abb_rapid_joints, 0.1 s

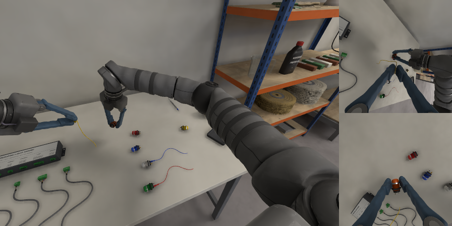R joints 84 19 -79 70 -132 100 -113, 674 -57 121, 18 15 -97, -71 -66 -23, 23. L joints 70 43 -53 114 -128 83 51, 582 73 265, 46 -59 -67, 1 -75 66, 3. Camera 96 -40 589, 70 -36 -62, -46 -89 0
T_ROB_R: MoveAbsJ [83.6,18.8,-79.2,70.1,-131.5,99.6,-113.1], vmax, fine, tool0;
T_ROB_R: g_MoveTo 23.3;
T_ROB_L: MoveAbsJ [69.7,43.5,-52.6,113.9,-128.2,82.5,51.4], vmax, fine, tool0;
T_ROB_L: g_MoveTo 3.3;

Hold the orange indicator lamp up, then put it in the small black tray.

T_ROB_R: MoveAbsJ [82.0,21.7,-74.7,73.1,-130.4,104.0,-104.3], vmax, fine, tool0;
T_ROB_R: g_MoveTo 0.0;
T_ROB_L: MoveAbsJ [69.8,43.5,-52.7,113.9,-128.3,82.6,51.5], vmax, fine, tool0;
T_ROB_L: g_MoveTo 0.0;
